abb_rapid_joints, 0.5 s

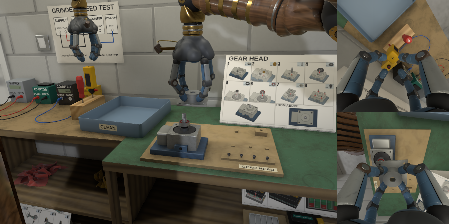R joints 42 49 -90 110 50 -102 99, 582 -87 1046, 2 0 -100, 81 -58 1, 46, tips 0 -33 178, 33 0 178, 0 32 178, -32 0 178. L joints 55 76 -88 70 76 -86 24, 776 513 1131, 0 0 -100, -99 -16 0, 52, tips 0 36 179, 36 0 179, 0 -35 178, -35 0 179. Torso joints 582. Base. Camera -123 -333 1251, 85 41 -33, 42 -91 -4
T_ROB_R: MoveAbsJ [42.4,49.4,-90.5,109.8,50.0,-101.8,98.7], vmax, fine, tool0;
T_ROB_R: g_MoveTo 45.9;
T_ROB_R: Set_thumb [0.0,-33.3,178.1];
T_ROB_R: Set_index [33.2,0.4,177.8];
T_ROB_R: Set_middle [0.0,32.2,177.9];
T_ROB_R: Set_ring [-32.3,0.0,178.2];
T_ROB_L: MoveAbsJ [55.5,75.9,-88.3,69.8,76.0,-86.4,23.8], vmax, fine, tool0;
T_ROB_L: g_MoveTo 51.8;
T_ROB_L: Set_thumb [0.0,36.1,178.8];
T_ROB_L: Set_index [36.0,0.0,179.0];
T_ROB_L: Set_middle [0.1,-35.3,178.4];
T_ROB_L: Set_ring [-35.4,0.0,178.8];
Set_torso [582.2];
Set_base [0.0,0.0,0.0];

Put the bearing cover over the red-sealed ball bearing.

T_ROB_R: MoveAbsJ [44.0,51.8,-98.3,114.9,51.8,-98.8,110.8], vmax, fine, tool0;
T_ROB_R: g_MoveTo 30.9;
T_ROB_R: Set_thumb [0.0,-14.1,168.7];
T_ROB_R: Set_index [4.9,0.3,163.1];
T_ROB_R: Set_middle [0.0,4.0,163.1];
T_ROB_R: Set_ring [-3.1,0.1,162.5];
T_ROB_L: MoveAbsJ [55.4,75.8,-88.3,69.7,75.9,-86.4,23.8], vmax, fine, tool0;
T_ROB_L: g_MoveTo 52.1;
T_ROB_L: Set_index [35.6,0.0,178.3];
T_ROB_L: Set_middle [0.1,-35.5,178.5];
T_ROB_L: Set_ring [-35.8,0.0,178.6];
